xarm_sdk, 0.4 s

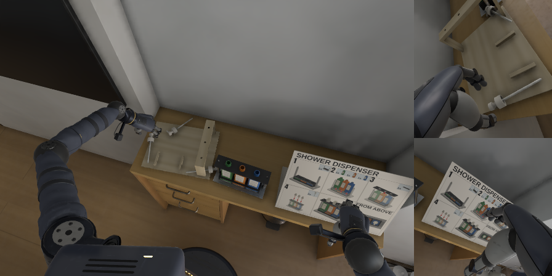R 430 -349 1142, 0 0 -100, 100 0 0, 96, tips 15 -12 123, 21 106 124, 4 106 125, -13 107 122, -28 104 102. L 550 444 916, 5 20 -98, -39 91 17, 57, tips 15 -11 124, 24 -83 125, 6 -83 125, -10 -40 66, -21 -39 59. Base. Camera 157 -108 1995, 40 24 -89, 42 -90 -6
right.set_servo_cartesian([430.3, -349.4, 1142.4, -180.0, 0.0, 90.0])
right.set_gripper_position(850)
right.move_thumb(15.0, -12.0, 123.1)
right.move_index(21.1, 105.7, 124.2)
right.move_middle(4.0, 106.3, 125.3)
right.move_ring(-12.5, 106.7, 121.6)
right.move_little(-28.1, 104.4, 102.2)
left.set_servo_cartesian([550.5, 443.8, 916.3, 170.4, 7.1, -158.0])
left.set_gripper_position(502)
left.move_thumb(15.1, -11.1, 124.3)
left.move_index(24.0, -82.8, 125.3)
left.move_middle(6.4, -82.7, 125.2)
left.move_ring(-10.0, -40.5, 65.6)
left.move_little(-21.0, -39.2, 59.4)
base.move(0.0, 0.0, 0.0)

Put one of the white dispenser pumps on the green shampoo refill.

right.set_servo_cartesian([430.0, -349.9, 1142.7, -180.0, 0.0, 90.0])
left.set_servo_cartesian([550.7, 444.0, 904.5, 170.2, 7.4, -158.1])
left.set_gripper_position(498)
left.move_thumb(14.8, -10.9, 124.3)
left.move_index(24.0, -82.7, 125.3)
left.move_ring(-10.1, -40.5, 65.6)
left.move_little(-20.7, -39.3, 59.6)
base.move(0.1, 0.0, 0.0)
